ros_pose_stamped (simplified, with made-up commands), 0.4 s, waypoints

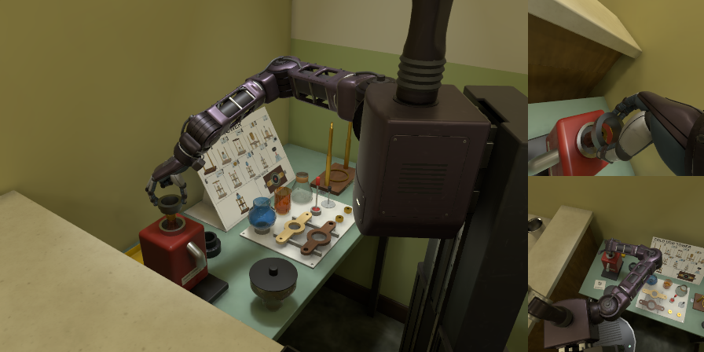R 530 -206 285, -1 0 -100, 100 8 -1, 53, tips 13 5 105, 20 70 105, 5 71 105, -8 35 47, -18 35 43. Base. Camera 241 658 860, 6 -86 -50, -100 -7 0
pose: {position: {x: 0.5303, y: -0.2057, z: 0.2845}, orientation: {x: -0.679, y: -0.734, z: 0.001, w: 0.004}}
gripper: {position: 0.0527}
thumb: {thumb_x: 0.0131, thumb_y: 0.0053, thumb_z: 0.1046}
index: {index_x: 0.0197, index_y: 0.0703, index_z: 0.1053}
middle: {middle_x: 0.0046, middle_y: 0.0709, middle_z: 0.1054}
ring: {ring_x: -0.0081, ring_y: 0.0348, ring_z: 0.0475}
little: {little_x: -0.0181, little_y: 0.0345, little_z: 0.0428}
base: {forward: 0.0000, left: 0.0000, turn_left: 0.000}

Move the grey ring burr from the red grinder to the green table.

pose: {position: {x: 0.4997, y: -0.2281, z: 0.2918}, orientation: {x: -0.685, y: -0.728, z: 0.001, w: 0.005}}
gripper: {position: 0.0378}
thumb: {thumb_x: 0.0131, thumb_y: 0.0292, thumb_z: 0.1016}
index: {index_x: 0.0189, index_y: 0.0591, index_z: 0.1044}
middle: {middle_x: 0.0056, middle_y: 0.0579, middle_z: 0.1024}
ring: {ring_x: -0.0091, ring_y: 0.0359, ring_z: 0.0464}
little: {little_x: -0.0177, little_y: 0.0343, little_z: 0.0428}
base: {forward: 0.0000, left: 0.0001, turn_left: 0.000}
